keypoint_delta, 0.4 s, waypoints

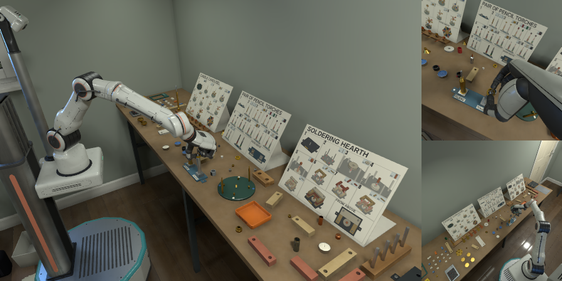R -104 715 1165, -19 95 24, 84 4 54, 9, tips 25 44 155, 25 86 157, 9 62 96, -14 59 85, -30 57 77. Base. Camera 827, -3 48 88, 100 7 0

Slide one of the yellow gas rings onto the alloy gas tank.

R500543499509501505494501496t500503499i500498499m500500500r500500499l501500500 B500500500
